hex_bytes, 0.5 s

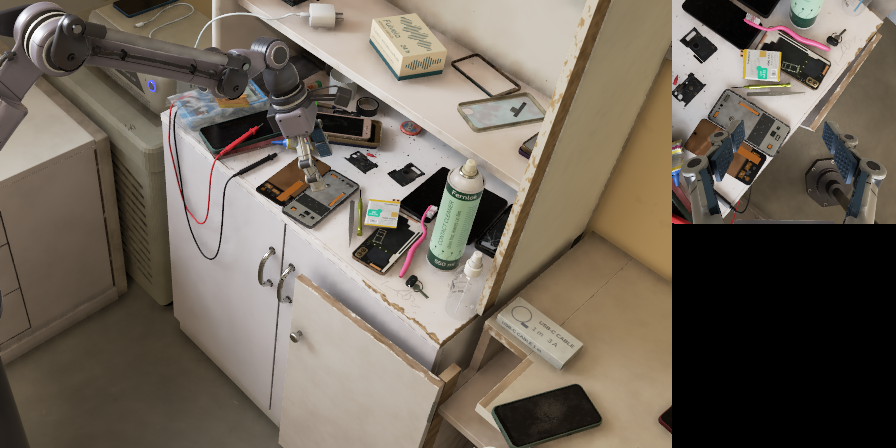R 72 937 1069, 43 90 -10, -11 -6 -99, 89. Camera 1071, 7 71 70, 99 -10 0

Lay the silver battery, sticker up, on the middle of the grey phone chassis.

A8564FC137AB95A849293
